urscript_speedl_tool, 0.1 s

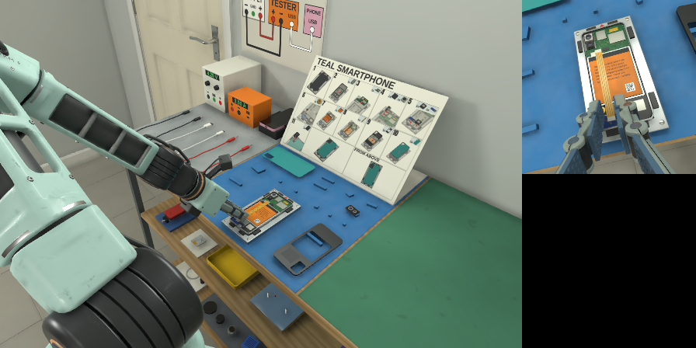R -56 600 647, 45 79 42, 69 0 -73, 16. Base. Camera 647, 0 60 80, 100 0 0

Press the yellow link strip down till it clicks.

speedl(in_tool([-0.005, 0.001, 0.026, -0.03, 0.00, 0.04]), a=5)
rq_move(226)
set_base([0.000, 0.000, 0.00])
